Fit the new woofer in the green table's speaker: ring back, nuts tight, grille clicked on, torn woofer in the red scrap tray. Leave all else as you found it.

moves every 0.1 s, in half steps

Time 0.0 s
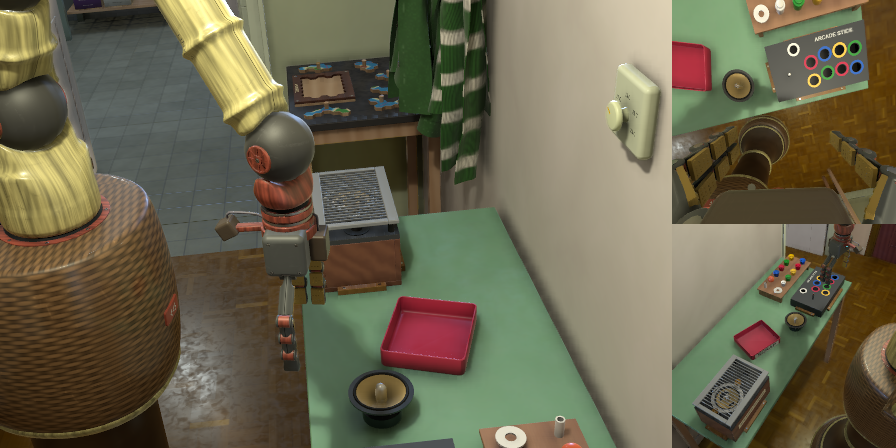C530 R482664474500600500488500401132e425515513

R499496502
B502497504
B509489515
B518478529
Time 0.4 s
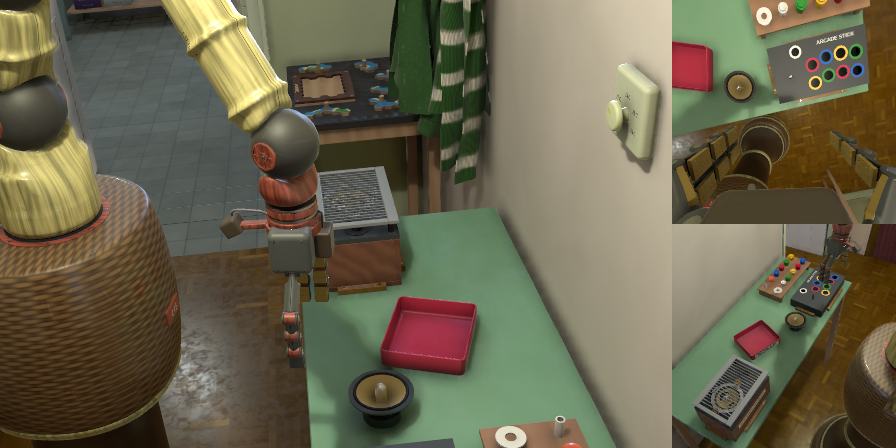C530 R485664475500600500490500400132e427515512

R502500497 B527468543
B533460554
B538455562
B540453565
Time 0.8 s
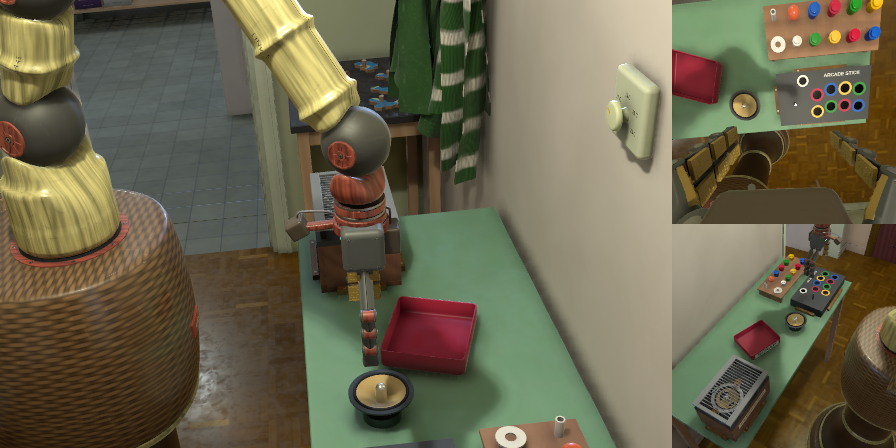C530 R508665475500600500505500400132e443516504

B540455563
B536459557
B530465548
B521474535
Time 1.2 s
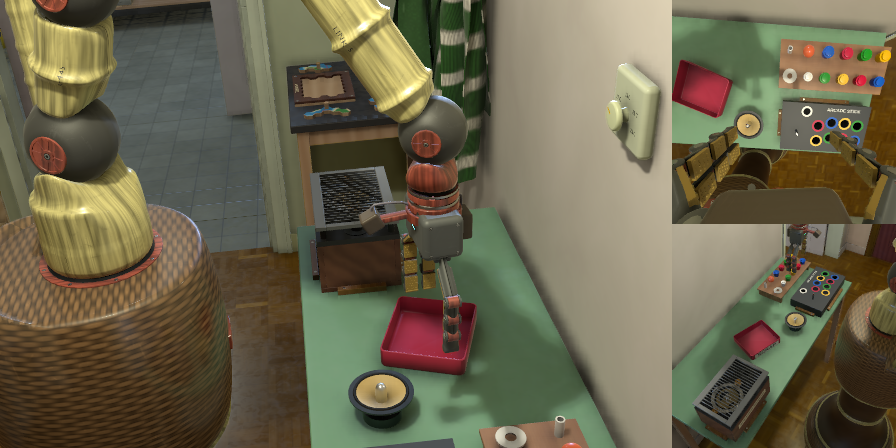C530 R529665479500600500520500402132e460515499

B512485520
hold
hold
hold
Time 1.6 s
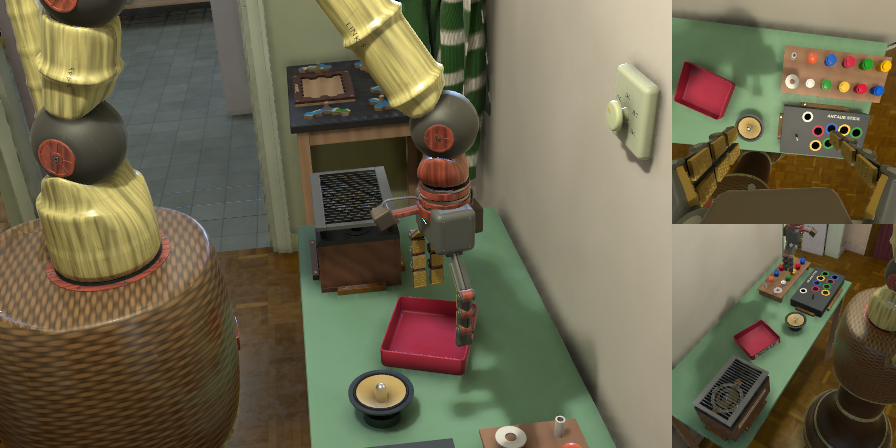C530 R530664481500600500522500403132e464515498

hold
hold
hold
hold
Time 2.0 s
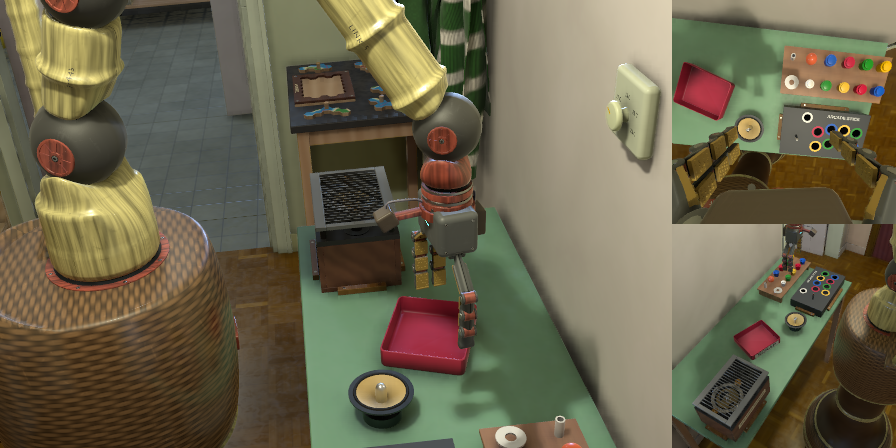C530 R532664480500600500522500403132e465516497

hold
hold
hold
R496500509504500501460
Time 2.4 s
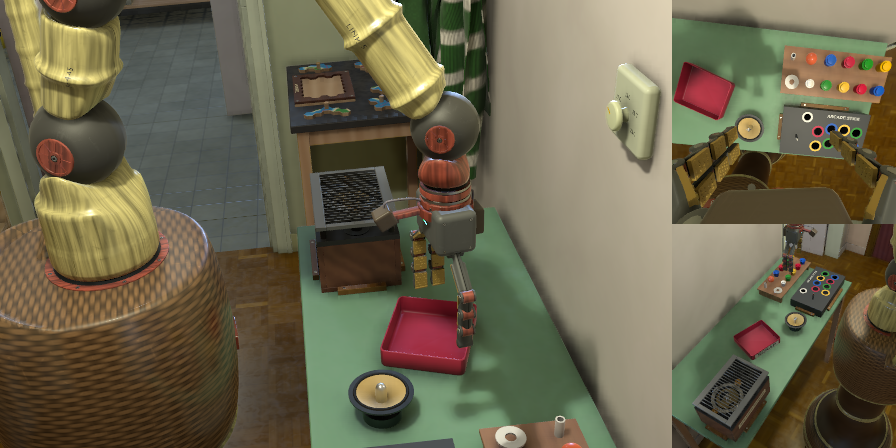C530 R531664480500600500522500403132e465515497

R493504522509500501460
R486508539515502503460
R482512555522502503500
R477518574529502503460
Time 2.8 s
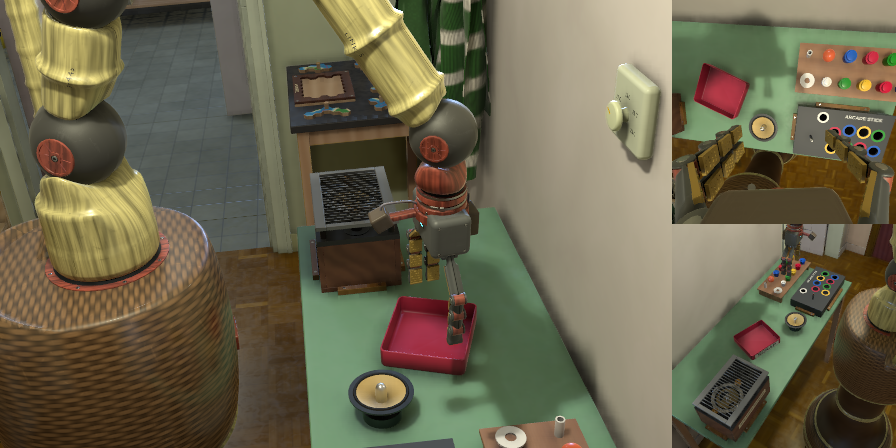C530 R529667489498599512521512403119e466516497

R474522586535502505460
R472524592538502504460
R472522592540504505460
R472524592540504505460
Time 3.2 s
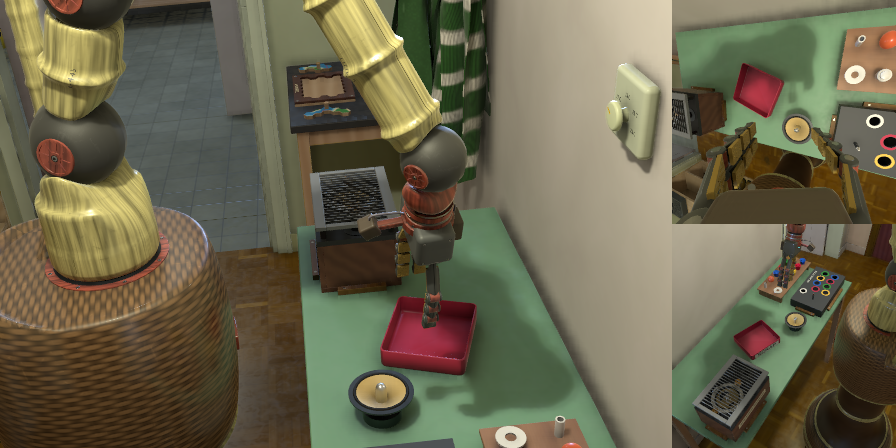C530 R523672507495593536518536409082e469520496

R472524592540504505460
R471524594541502503460
R471522594541502503460
R471522594540504505463
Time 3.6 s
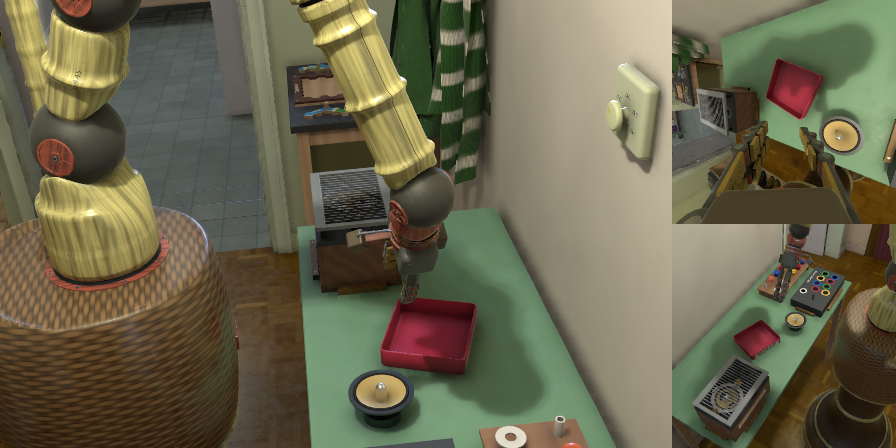C530 R518677525492580559515560421046e476528495

R471522594540504505500
R471524594540504505500
R470524591541504503500
R470522591540504505500
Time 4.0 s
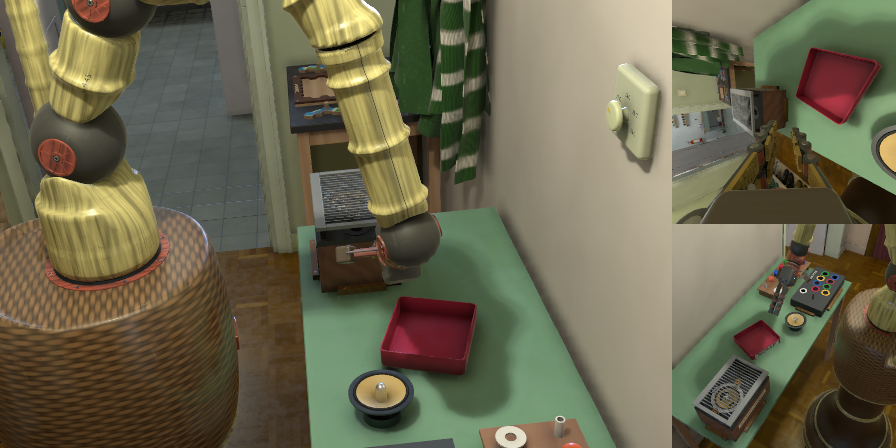C530 R513682543491561578510579439022e484539495

R470522591538504504500
R472522592538504504500
R470522591541504503500
R470524591541504503500
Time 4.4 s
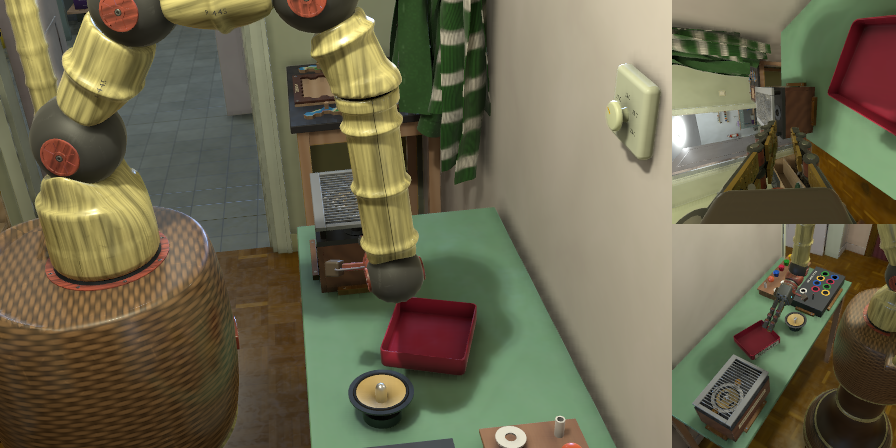C530 R508687561491539592506592462022e493555499

R473524590540504505500
R477526588540504505500
R481528586538504504500
R483528575534504503500
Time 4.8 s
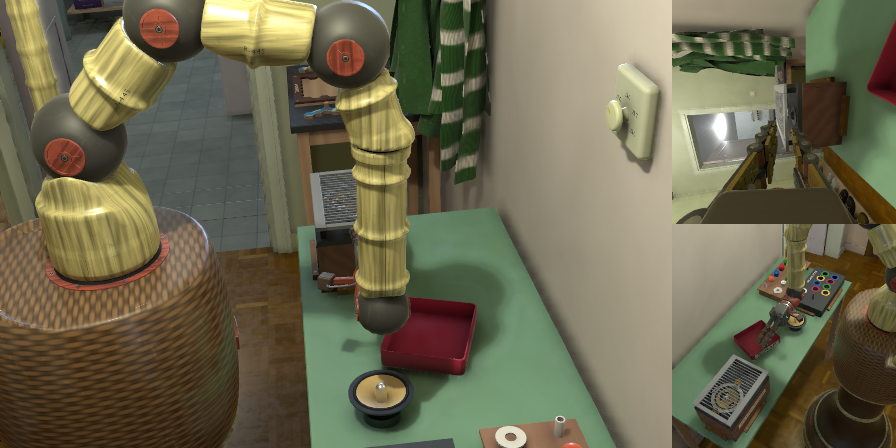C530 R504693578491514599502599486022e501577508

R489524563529504503500
R492518545522502503500
R493512529513502502500
hold
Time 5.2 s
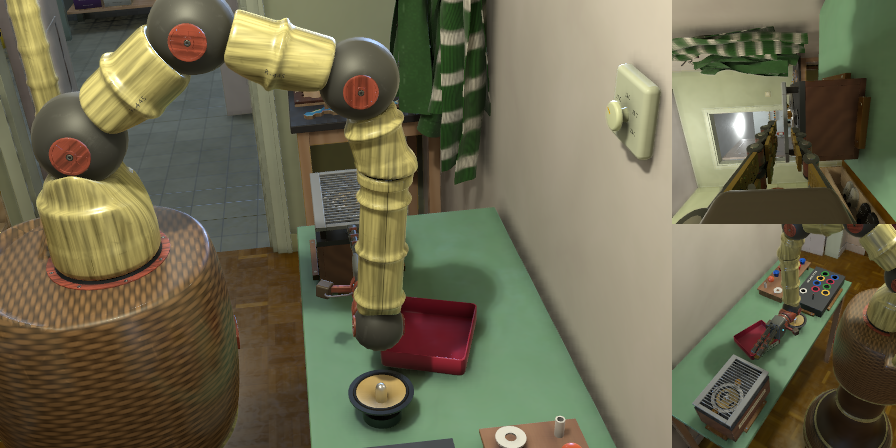C530 R503697587492501600500600499022e504591516

hold
hold
hold
hold
hold
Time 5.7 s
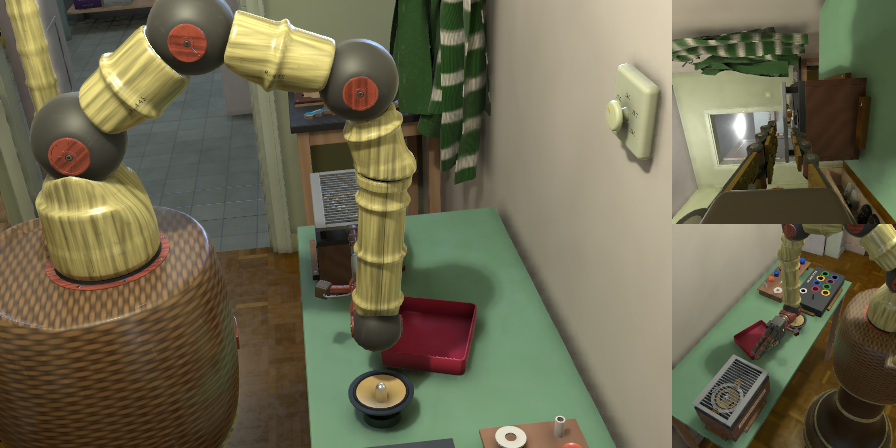C530 R503697587493501600500600499022e504592517

hold
R498496499
R498494499
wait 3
R497498508502500501500
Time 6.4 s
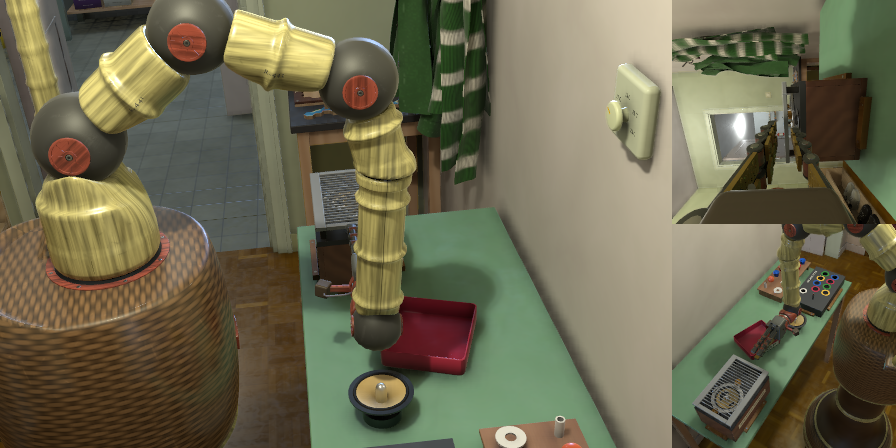C530 R503697587493501600500600499022e504592517

R495500518
R494502530e505510532
R495500535e504510537
R497500534501500498500e503508538
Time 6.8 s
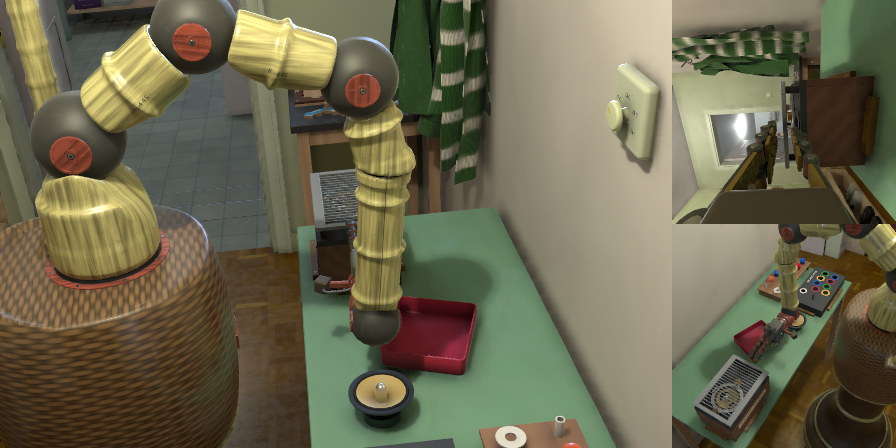C530 R502697592493500600500600500022e505593522

R497498534e500506536
R496496531e498504535
R496496531500500500500e497502534
R497496527e497504529
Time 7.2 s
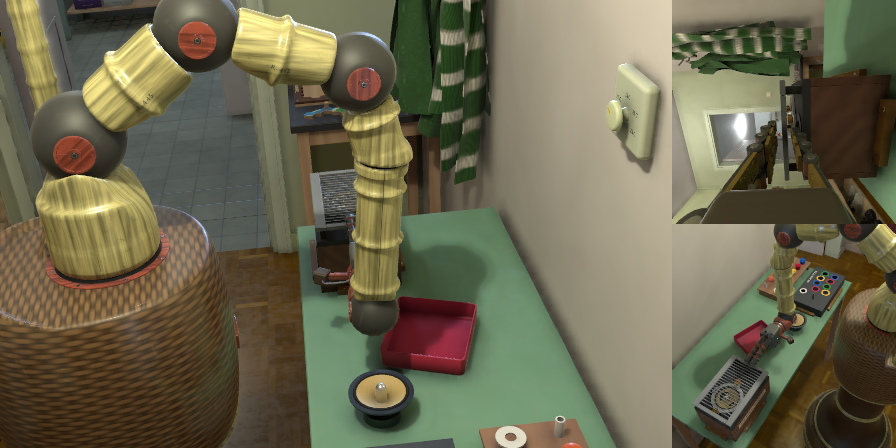C530 R501697599492500600500600500022e504593529

R498496521e497502522
R498496511e498502513
Re500504507
hold
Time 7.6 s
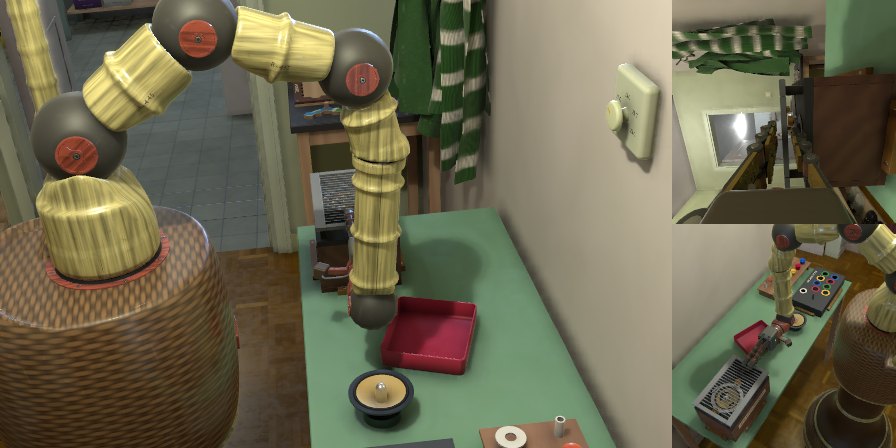C530 R501697602492500600500600500022e503593532

R498498499500500500478
hold
R498496499
hold
hold
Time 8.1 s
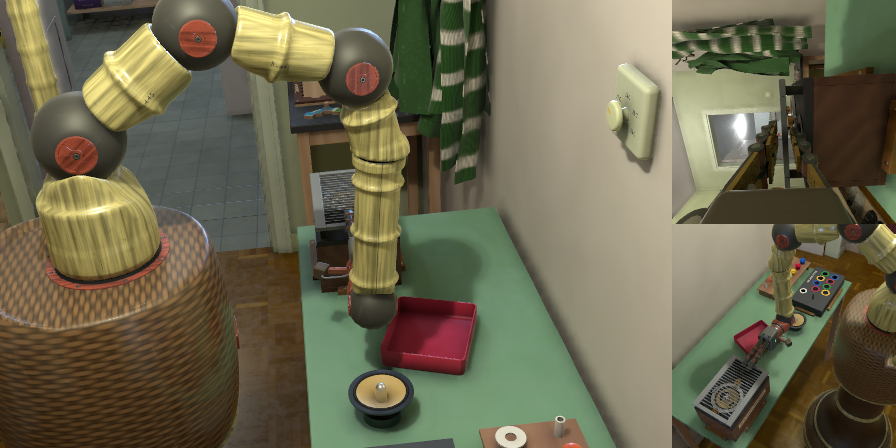C530 R501697603492500600500600500017e503593532

hold
hold
hold
hold
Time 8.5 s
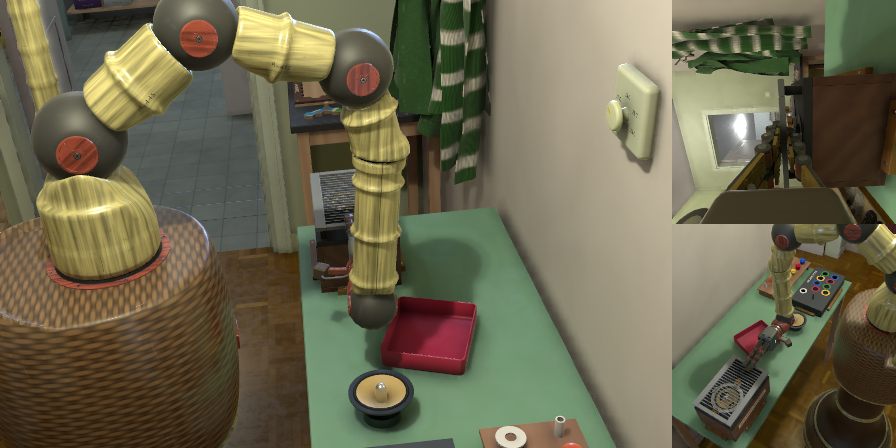C530 R501698603492500600500600500007e503593532

hold
hold
hold
hold
hold
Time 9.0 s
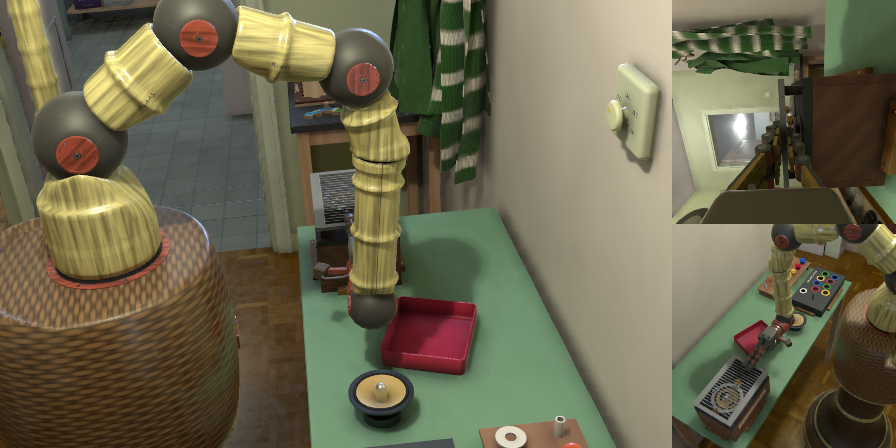C530 R501698603492500600500600500007e503593532

R498488496503500499500
R498482496504500501500
R498478496504500501500
R499478497504500501500
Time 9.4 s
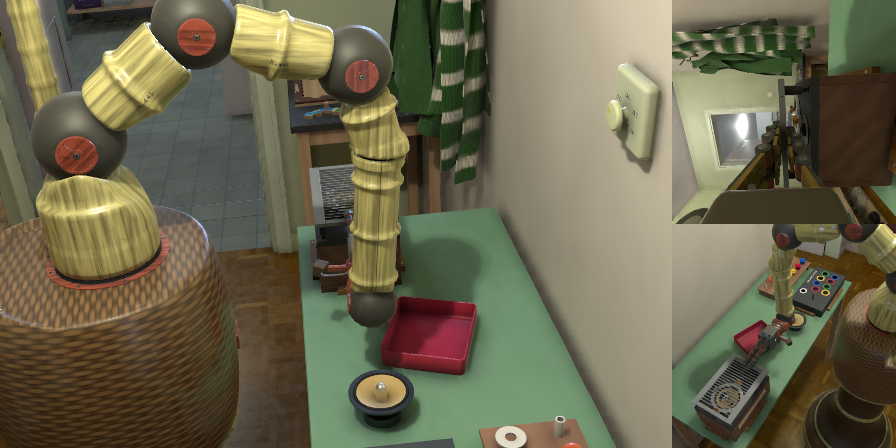C530 R501695602493498600500600502007e503592532

R500478500504500501500
R498478499
R497484498
hold
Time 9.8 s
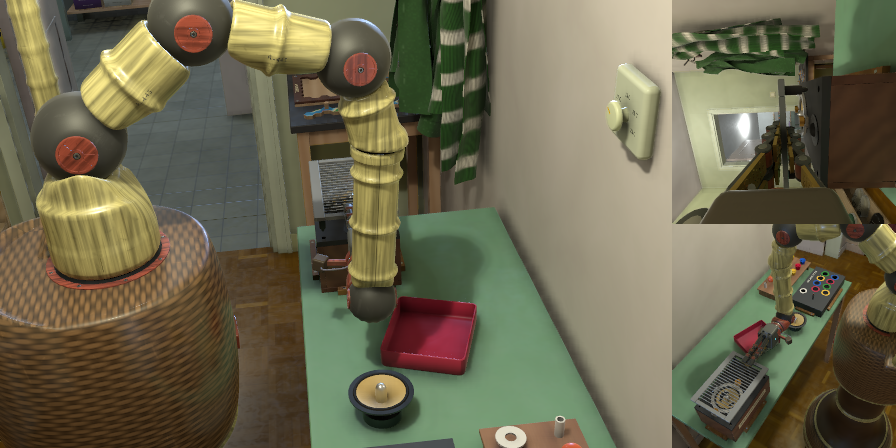C530 R501692602493497600500600503007e503589532

hold
hold
R508490496
R520484492
R541478486
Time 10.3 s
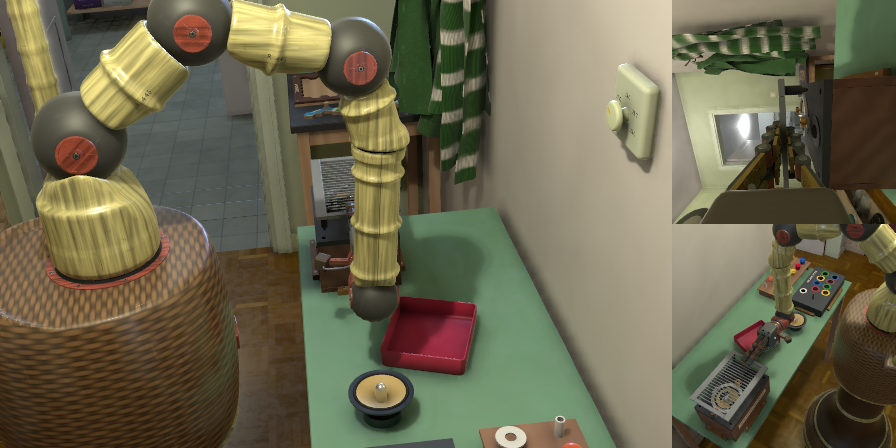C530 R503691602493497600500600503007e503588531

R558480481
R580486474
R598494469
R604498466500498500500
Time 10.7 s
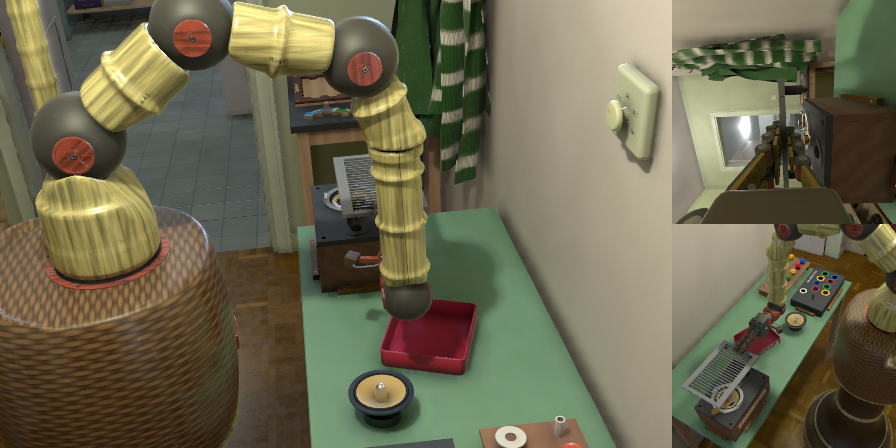C530 R518689598492497600500600503007e506588526

R607498466
R606498468
R604500466
R604504466
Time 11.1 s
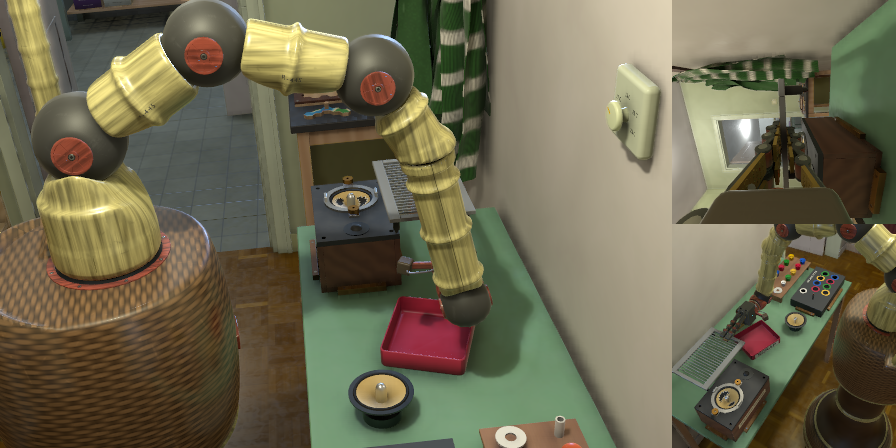C530 R540689592490497599500600503007e510593520

R603512468503500499500
R595532472
R582550475
R556564482500504500500
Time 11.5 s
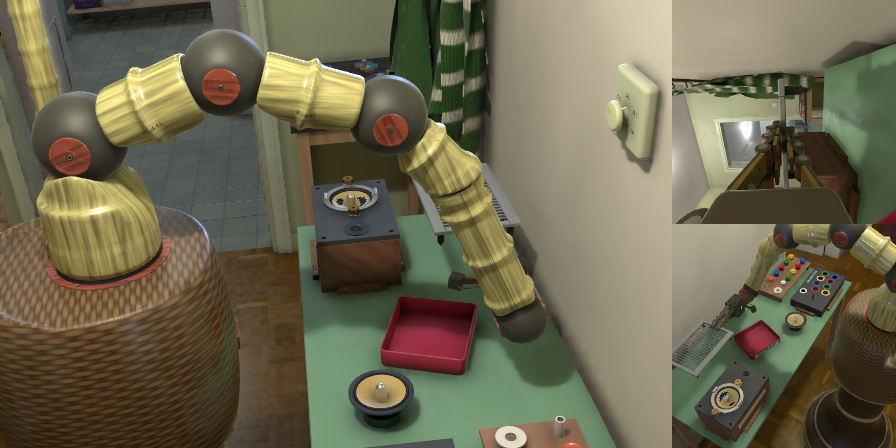C530 R559696586489496599500600504007e513607515

R534568489
R518568495498502499500
R512562496
R508550498
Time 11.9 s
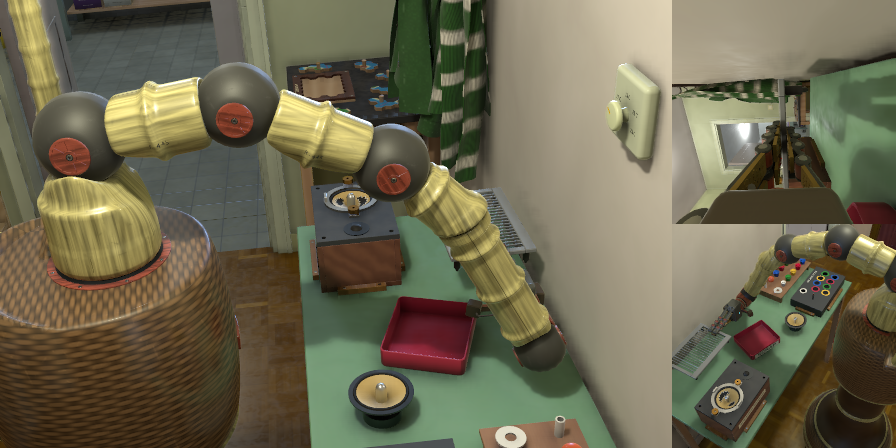C530 R565709584489497599500600503007e513624514

R504534498
R500514500
R498502499500502500500
hold
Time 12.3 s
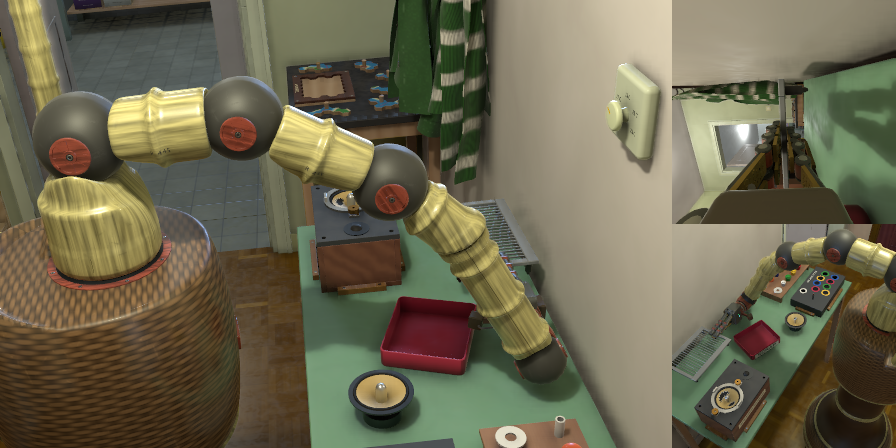C530 R566714584490497599500600503007e513629514

hold
hold
R497500501497500501500
R496508502493500500500
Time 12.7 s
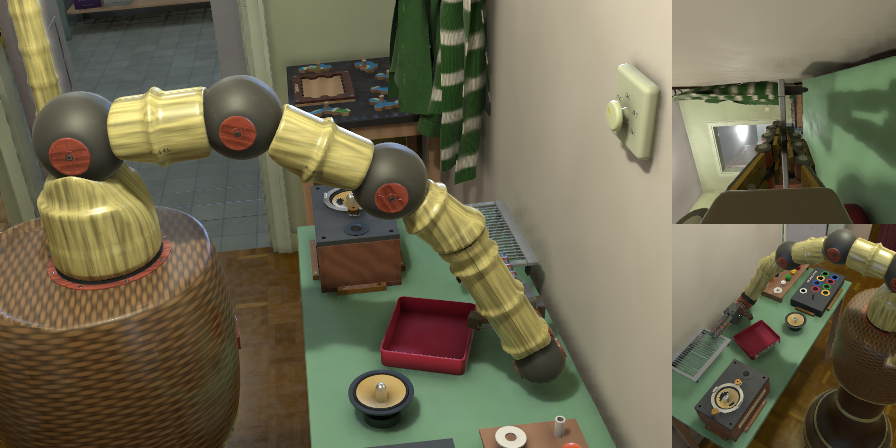C530 R566715584490499600500600501007e513629514

R496518502487498498500
R498528503482498498500
R497534501479500498500
R497534501482500498500
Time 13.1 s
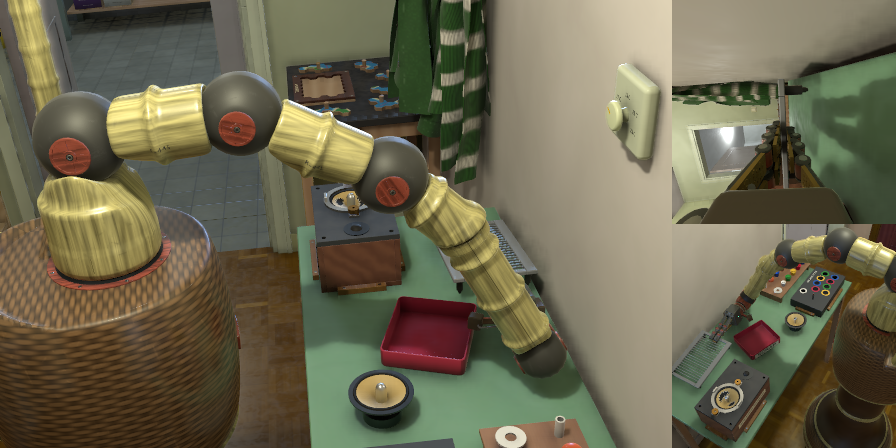C530 R566721585490510599501599490007e513627514

R496526499487500498500
R496524499483500501520
R496516502
hold
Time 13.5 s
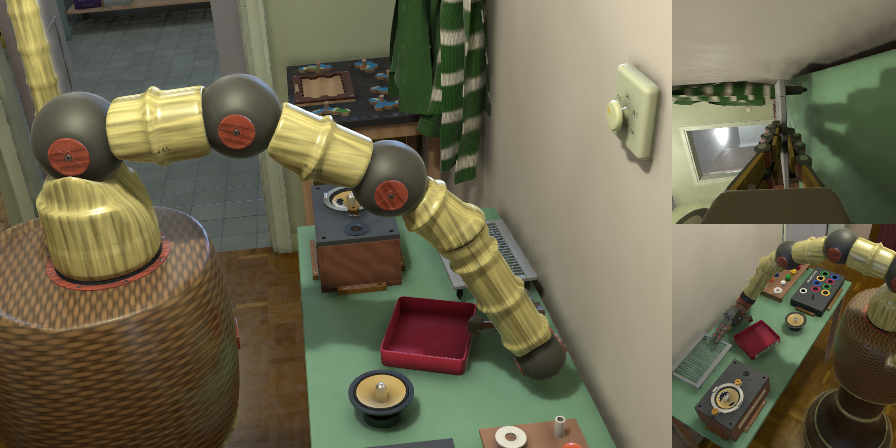C530 R566724585490514599502599487009e513629515

R496506502
hold
hold
hold
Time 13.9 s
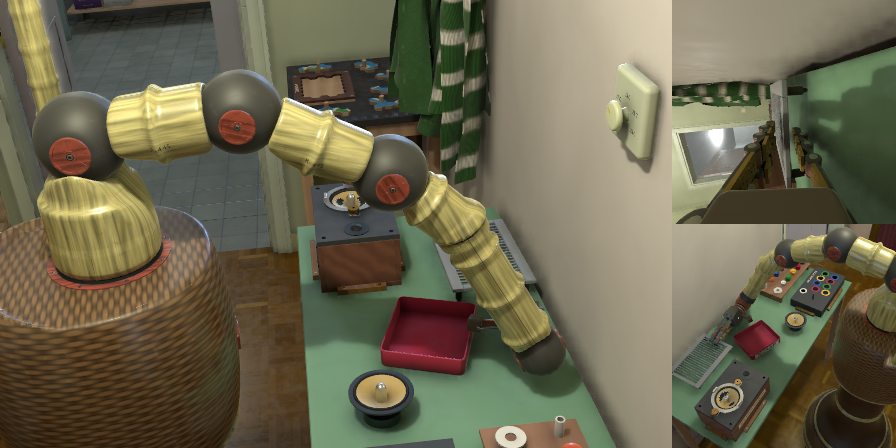C530 R566725585490518598502598483027e513626515

hold
hold
hold
R498494489
R501492474
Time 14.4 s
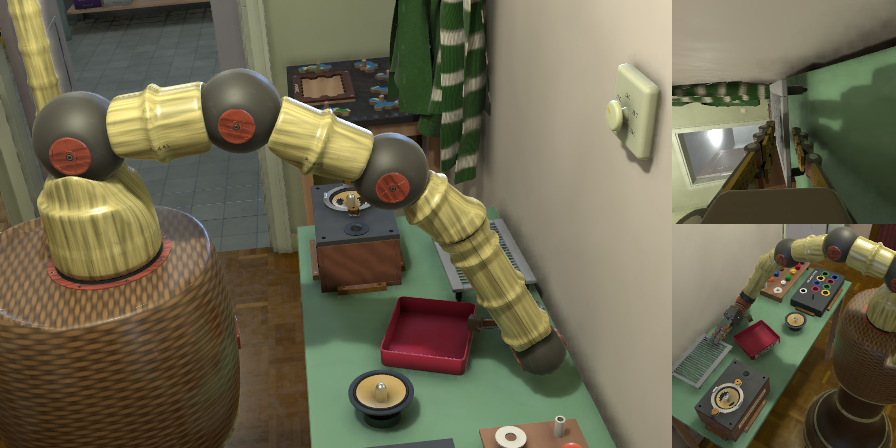C530 R566725584490518598502598482027e513626515

R502488453
R503484442
R503480442
R502474451496500502500
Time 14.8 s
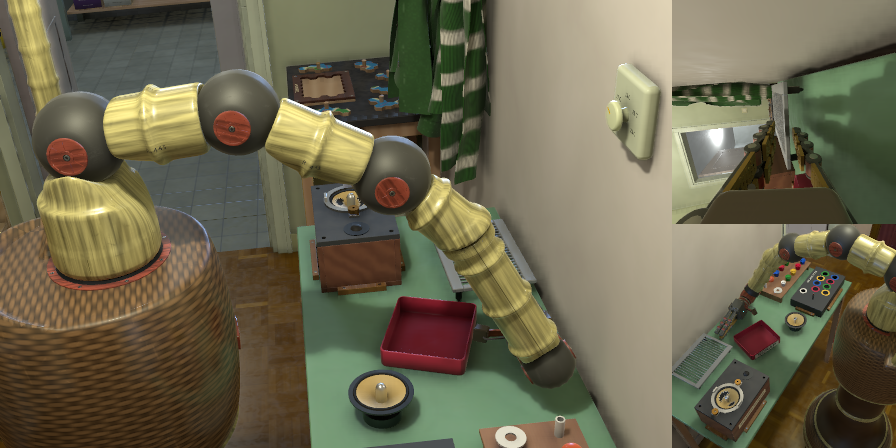C530 R567723573490518598501598482027e513624508

R501462469489502509500
R502446487480506515500
R497434498476508522500
R494424501472508524515
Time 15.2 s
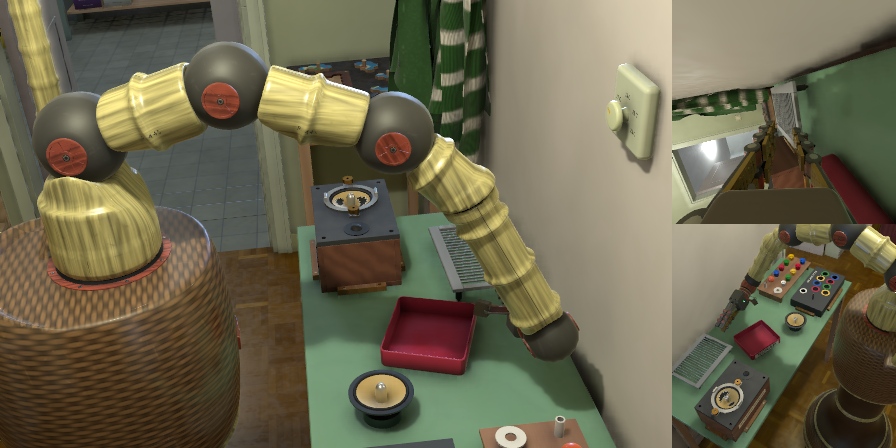C530 R568712570492530595489595469027e514607506

R491426506472508524500
R486430514470508523500
R472442527472510524500
R463444538470512523500
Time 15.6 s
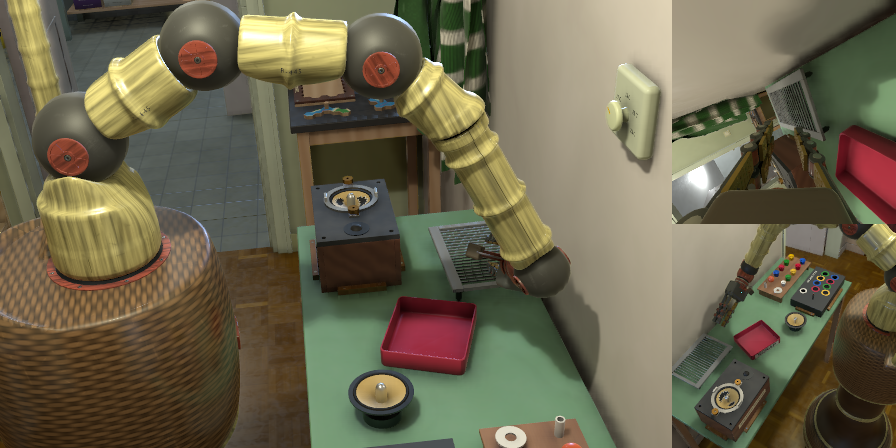C530 R564700573492547588471583453037e511582511

R456450545470514523500
R454450546470514523500
R454454546471514522500
R457452543472516520500
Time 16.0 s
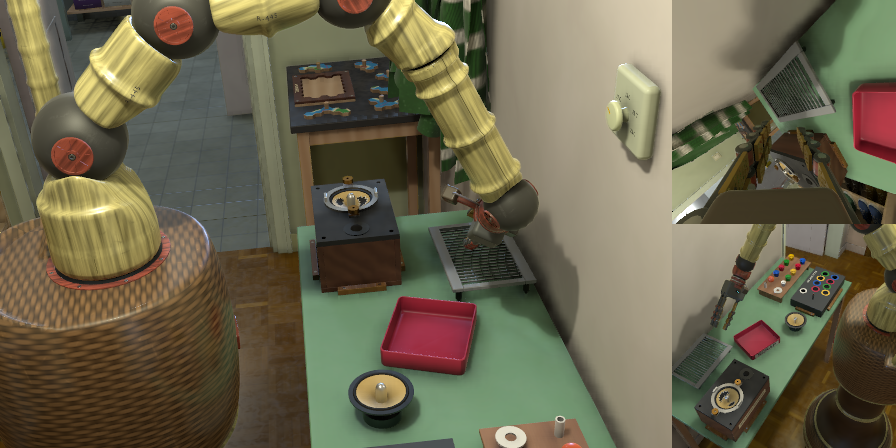C530 R555691583493563577454567441042e503561521

R453454545472518520500
R446456548472520520500
R437468551473518515500
R431480553475518512500
